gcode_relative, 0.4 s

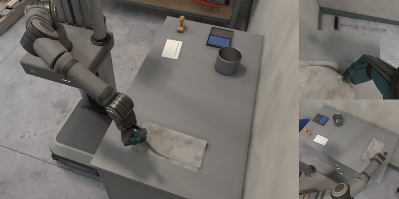R 315 491 29, -48 52 -71, 49 -51 -71, 0, tips 10 31 105, 17 40 105, 4 42 106. Camera 728 668 830, -58 -21 -79, -33 94 0

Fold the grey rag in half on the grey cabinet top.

G91 G1 X-2.4 Y-3.9 Z0.1
